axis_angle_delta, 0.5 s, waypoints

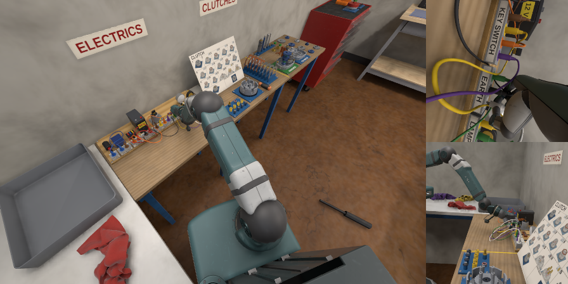R 821 102 906, 73 -44 -53, 55 84 6, 0, tips 16 37 106, 18 57 108, 7 46 63. Base. Camera 9 150 1629, 56 -18 -81, -30 -95 0

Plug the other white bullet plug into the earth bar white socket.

position: -0.3 0.2 -0.5; rotation: 0.56 0.77 -0.30 3.3; thumb: 0.4 1.4 -0.8; index: 0.3 -1.5 -0.9
base: 0.0 0.0 0.0
